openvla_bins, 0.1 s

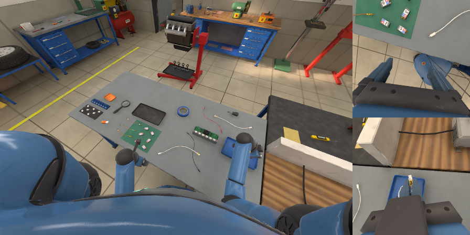R 511 236 733, 68 54 50, -21 80 -57, 10. L -225 258 718, -2 38 92, 92 37 -13, 94. Base. Camera 873, 0 -59 -81

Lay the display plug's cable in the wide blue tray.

124 129 141 128 129 137 1 128 128 128 128 128 128 255 128 128 128
